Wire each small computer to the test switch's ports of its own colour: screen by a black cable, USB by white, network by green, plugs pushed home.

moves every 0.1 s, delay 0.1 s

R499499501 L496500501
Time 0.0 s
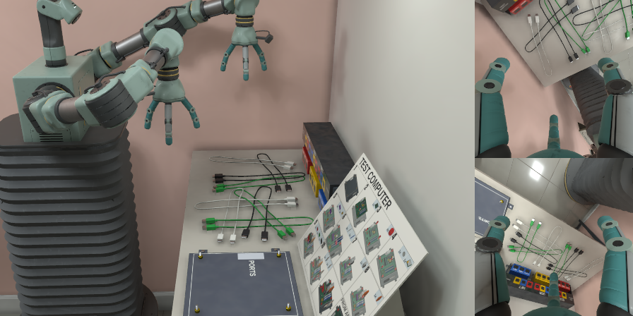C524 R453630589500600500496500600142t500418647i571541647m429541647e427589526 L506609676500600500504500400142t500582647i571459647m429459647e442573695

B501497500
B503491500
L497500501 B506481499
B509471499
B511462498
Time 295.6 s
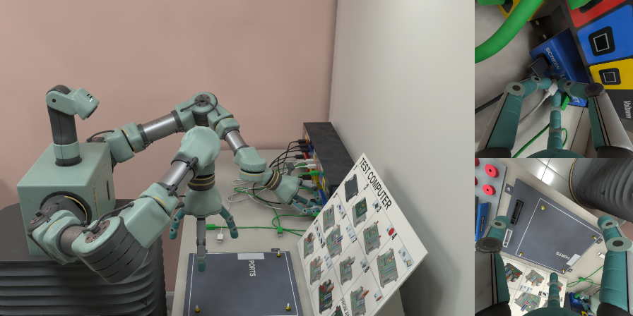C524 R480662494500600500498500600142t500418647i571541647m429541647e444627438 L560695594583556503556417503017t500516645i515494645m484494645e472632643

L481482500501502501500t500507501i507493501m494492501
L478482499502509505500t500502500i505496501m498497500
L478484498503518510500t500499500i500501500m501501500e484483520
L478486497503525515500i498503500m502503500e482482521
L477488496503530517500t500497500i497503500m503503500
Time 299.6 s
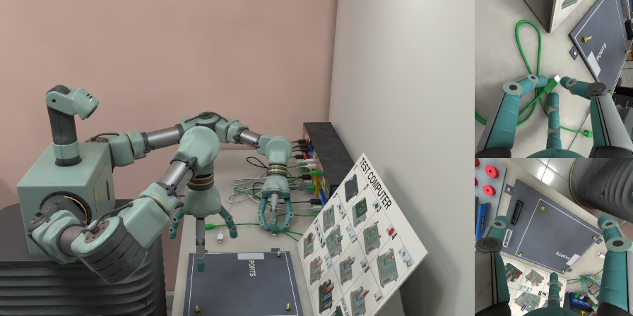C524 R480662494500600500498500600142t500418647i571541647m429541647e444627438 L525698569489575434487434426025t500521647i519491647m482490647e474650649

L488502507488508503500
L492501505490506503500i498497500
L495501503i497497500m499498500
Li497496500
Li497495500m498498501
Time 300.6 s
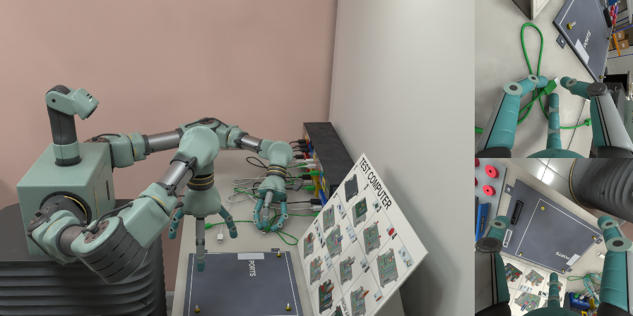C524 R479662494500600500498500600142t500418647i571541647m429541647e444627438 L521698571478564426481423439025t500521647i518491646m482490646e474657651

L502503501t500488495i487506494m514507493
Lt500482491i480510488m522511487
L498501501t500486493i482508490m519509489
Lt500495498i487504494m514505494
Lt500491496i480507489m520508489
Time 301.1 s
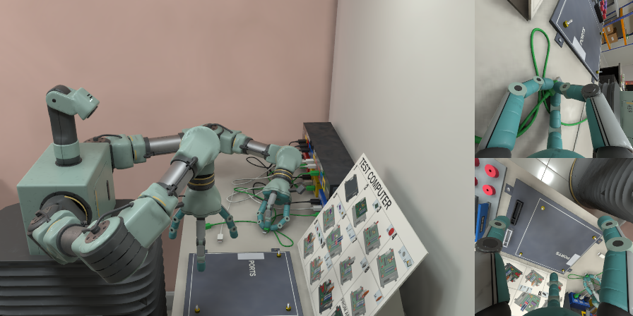C524 R480662494500600500498500600142t500418647i571541647m429541647e444627438 L522699571470559425478419446006t500507642i512497643m487496644e476660646

Lt500487492i475510484m525511484
L499498500t500485491i474510482m526512482
L499495500i474510482m527512482
L499491500
L499486501t500486491
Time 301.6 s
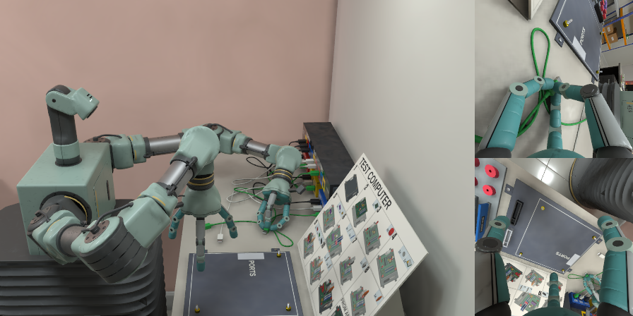C524 R480662494500600500498500600142t500418647i571541647m429541647e444627438 L522699571470559425478419446004t500506642i512498644m487497644e476660646

L499482503m527512481
L499479505
L500482505
hold
L499495502
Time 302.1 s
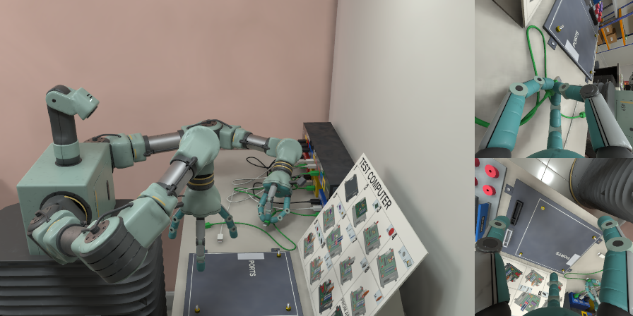C524 R480662494500600500498500600142t500418647i571541647m429541647e444627438 L523692573470559425478419446004t500506642i512498644m488497644e475656646

hold
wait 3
L498499500
hold
hold
L498497503502495500500
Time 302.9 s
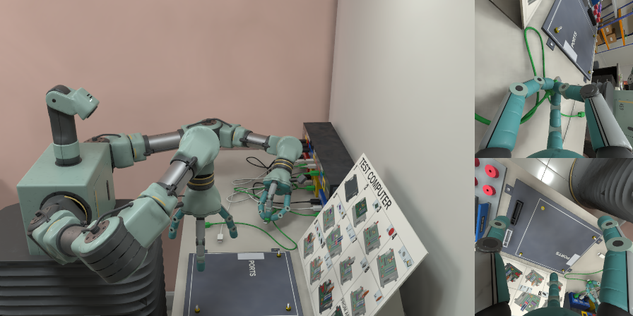C524 R480662494500600500498500600142t500418647i571541647m429541647e444627438 L523691573470559425478419446004t500506642i512498644m488497644e475655646

L498494505503488500500e492492519
L498490509505478500500
L498487511506470501500
L499485513507465501500
L500484513508463502500
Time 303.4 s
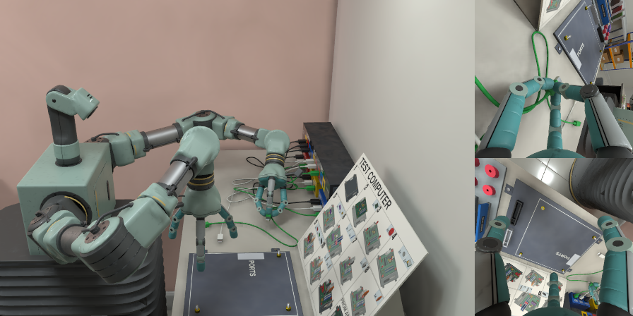C524 R480662494500600500498500600142t500418647i571541647m429541647e444627438 L523689575486563423491422438004t500506642i512498644m488497644e470652657

L500484513508462502500
L502484512508462502500
L504485512508462501500
L506485511508462501500
L509485512506462500500e488449487
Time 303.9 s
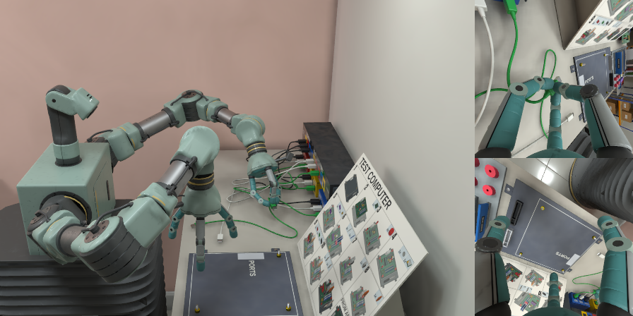C524 R480662494500600500498500600142t500418647i571541647m429541647e444627438 L526683581529573438533431435004t500506642i512498644m488497644e460637668

L513486512503462499500e490452482
L517487513499462496500e495469484
L521487513497462494500e501481484
L526487514496461492500
L529487513495461491500
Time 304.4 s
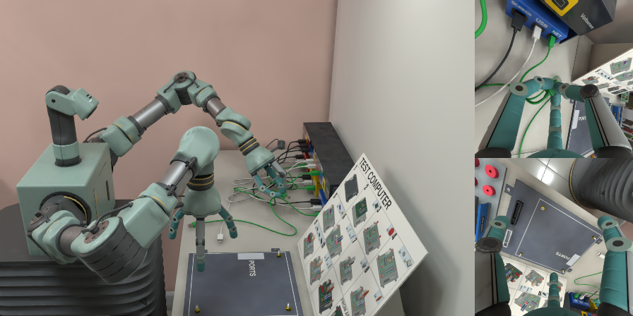C524 R480662494500600500498500600142t500418647i571541647m429541647e444627438 L534678587560572465560430461004t500506642i512498644m488497644e455620663

L529488512495463490500
L528489511496466491500
L525491509497472492500
L521495507497478494500
L521499505498487495500
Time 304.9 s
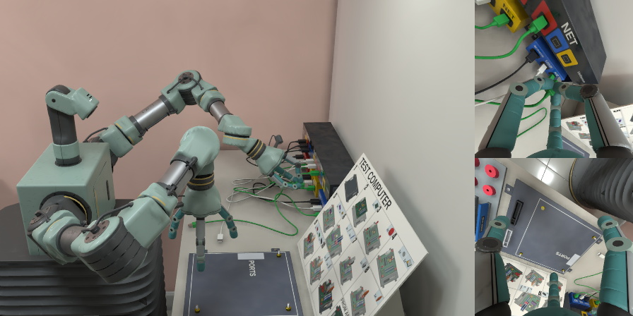C524 R480662494500600500498500600142t500418647i571541647m429541647e444627438 L547674593579562497562421497004t500506642i512498644m488497644e461617652

L521502504e511507485
L519504503500498497500
L514504502
hold
hold
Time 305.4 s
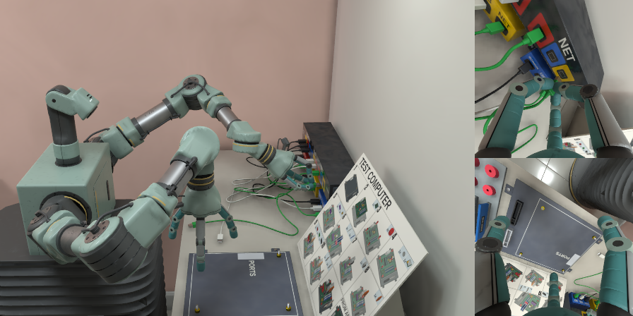C524 R480662494500600500498500600142t500418647i571541647m429541647e444627438 L555675594581558503558419503004t500506642i512498644m488497644e465619646

hold
L499498501
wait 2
L500499501499500499500
L501499501499499498500
L502499501499499498500
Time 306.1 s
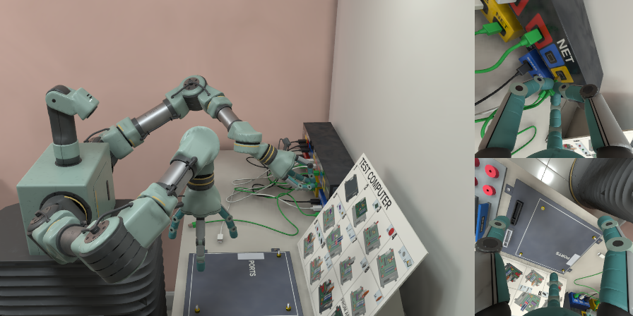C524 R480662494500600500498500600142t500418647i571541647m429541647e444627438 L556675594582558502557418504004t500506642i512498644m488497644e465619645

L503499501
L503499501
L503498501
L504498501
L504498501
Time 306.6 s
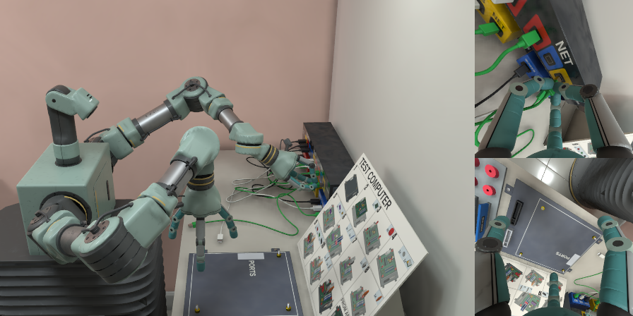C524 R480662494500600500498500600142t500418647i571541647m429541647e444627438 L557675595582557503556418505004t500506642i512498644m488497644e466620645

hold
hold
L501499501
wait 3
L502499501
L504499501
L506499501
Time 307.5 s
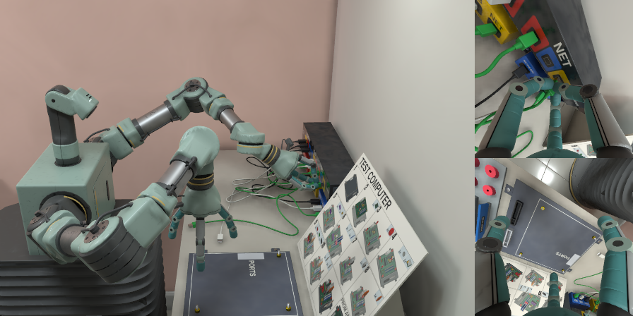C524 R479662494500600500498500600142t500418647i571541647m429541647e444627438 L558675595582557503556418505004t500506642i512498644m488496644e466621645

L506499501
L506499501
L508499501
L509500501500500499500
L509500501i473512481
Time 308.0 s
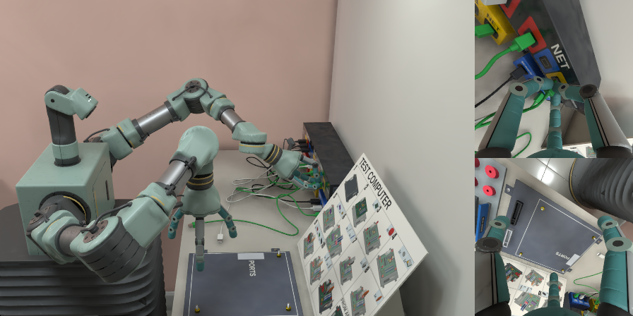C524 R479662494500600500498500600142t500418647i571541647m429541647e444627438 L560675594582557503557418505004t500505642i511497644m488496644e467622644

L506500501
Li474511482
hold
hold
L502499501t500494496i486506492m514507492
L499499501t500501500i499500500m501500500
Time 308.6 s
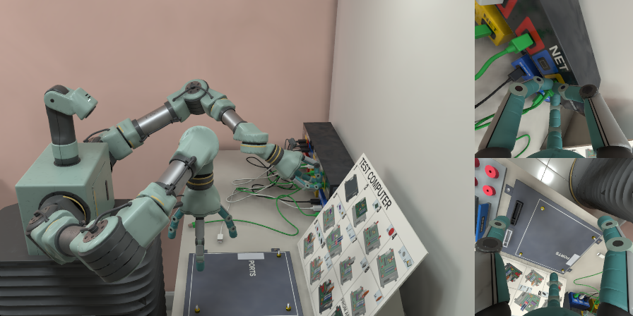C524 R479662494500600500498500600142t500418647i571541647m429541647e444627438 L561675595582557503556418505004t500505642i512497644m488496644e467622644

L498500501t500502500i501500500m499500500
L498499501t500503500i502499500m498499500
L496495501
L493490501t500499500i499500500m501500500
L486485500t500507502i503496501m497497501
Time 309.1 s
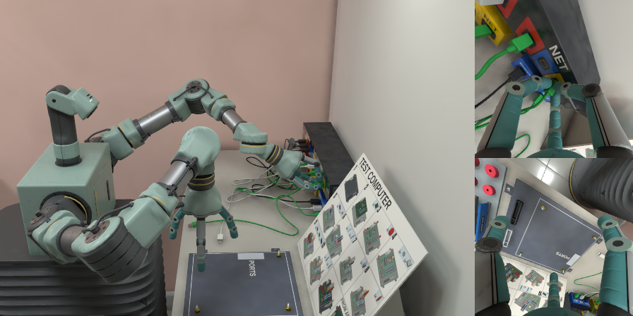C524 R480662494500600500498500600142t500418647i571541647m429541647e444627438 L560674594583556503556417505010t500508642i515496644m485494645e467622644

L479483500500502501500t500510503i504495501m496496501
L470486500502509505500t500511504i504495502m496496501
L463491500503519510500t500507503e480488527
L456496499505527514500i501498501
L452498499505532516500t500502500m500499500
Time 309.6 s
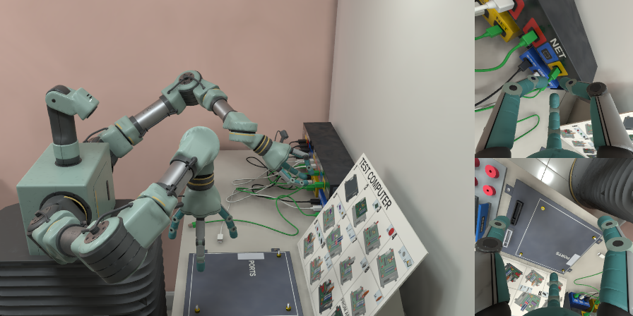C524 R480662494500600500498500600142t500418647i571541647m429541647e444627438 L549670594578562494562421495025t500520646i518490646m481490646e461616650

L449501497505534517500
L450502496505535516500t500501500
L453504495504537512500
L457506494503538508500
L461508495501539504500
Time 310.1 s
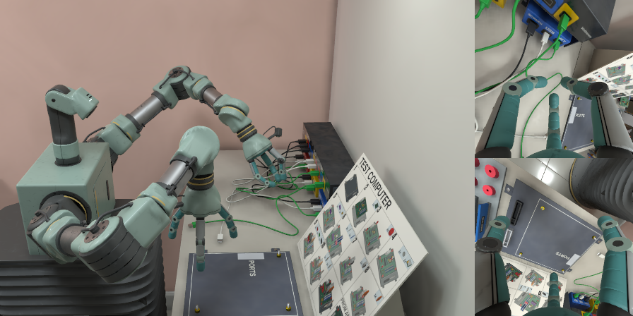C524 R479662494500600500498500600142t500418647i571541647m429541647e444627438 L528671592552578465564437455026t500521646i518490646m481489646e452616664

L464508495500539501500
L465509494499540500500
L465510493499540499500
L466511493499540499500
L468511493499539499500i499500500
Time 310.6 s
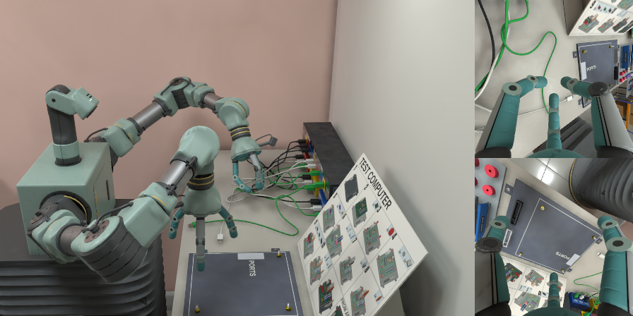C524 R480662494500600500498500600142t500418647i571541647m429541647e444627438 L511675588523579443530438427026t500521646i518490646m481489646e451628674

L470511493498539500500i500500501
L471511492498539500500i500500501
L473512493496540501500i500500499e519514485
L475512493495539503500i500500499e522513480
L478512494494539504500
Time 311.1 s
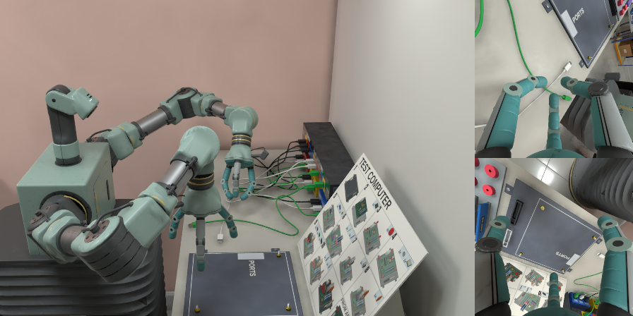C524 R480662494500600500498500600142t500418647i571541647m429541647e444627438 L498681585487577437485436425026t500521646i518490646m481489646e455636673

L479512494494539504500
L481512494494539504500
L481512494494538505500
L482511494494536505500
L483510494494534504500
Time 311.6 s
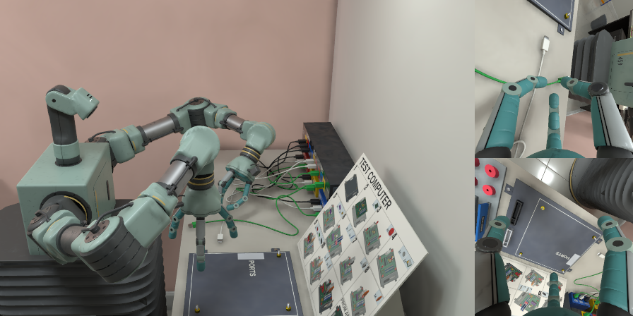C524 R480662494500600500498500600142t500418647i571541647m429541647e444627438 L488686583448569450453428450026t500521646i518489646m481489646e466642661

L485509495495529503500
L488507496496524502500
L491505497497517502500
L493503498498511501500
L496501500499506501500
